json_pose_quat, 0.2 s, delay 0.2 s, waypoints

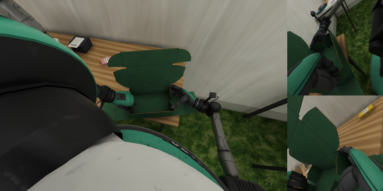R 377 104 843, -64 76 -11, 76 63 -13, 96, tips 21 -26 115, 22 120 115, 4 120 117, -13 121 113, -28 111 97. L 200 233 839, 3 -4 -100, -66 75 -5, 0, tips 15 -38 124, 21 -51 124, 2 -49 124, -13 -49 121, -27 -49 110. Base. Head 35 59. Camera 75 39 1368, 38 30 -87, 57 -82 -3
{"right": {"position": [0.377, 0.104, 0.843], "rotation": [0.624, -0.358, -0.652, -0.239], "gripper": 0.096, "thumb": [0.021, -0.026, 0.115], "index": [0.022, 0.120, 0.115], "middle": [0.004, 0.120, 0.117], "ring": [-0.013, 0.121, 0.113], "little": [-0.028, 0.111, 0.097]}, "left": {"position": [0.200, 0.233, 0.839], "rotation": [0.008, -0.355, 0.935, -0.023], "gripper": 0.000, "thumb": [0.015, -0.038, 0.124], "index": [0.021, -0.051, 0.124], "middle": [0.002, -0.049, 0.124], "ring": [-0.013, -0.049, 0.121], "little": [-0.027, -0.049, 0.110]}, "base": [0.000, 0.000, 0.000], "head": [0.612, 1.024]}

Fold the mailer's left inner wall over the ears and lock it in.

{"right": {"position": [0.375, 0.104, 0.836], "rotation": [0.625, -0.352, -0.654, -0.240], "thumb": [0.015, -0.025, 0.115], "index": [0.021, 0.118, 0.116], "middle": [0.004, 0.119, 0.117], "little": [-0.028, 0.111, 0.098]}, "left": {"position": [0.200, 0.233, 0.840], "rotation": [0.010, -0.352, 0.936, -0.025], "thumb": [0.018, -0.073, 0.105], "index": [0.019, -0.033, 0.115], "middle": [0.005, -0.040, 0.119], "ring": [-0.012, -0.043, 0.118], "little": [-0.028, -0.050, 0.110]}, "head": [0.611, 1.024]}
